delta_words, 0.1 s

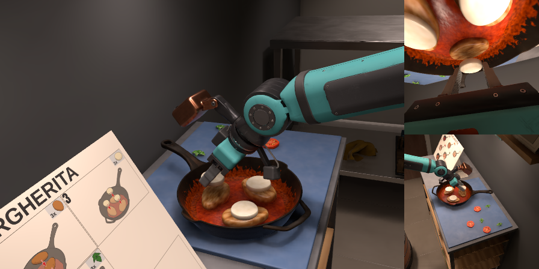R -14 437 697, -51 79 35, -55 1 -83, 47. Camera 518, -4 44 90, 100 8 0

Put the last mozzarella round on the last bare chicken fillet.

R down 12 near 4 ccw 1 close 4
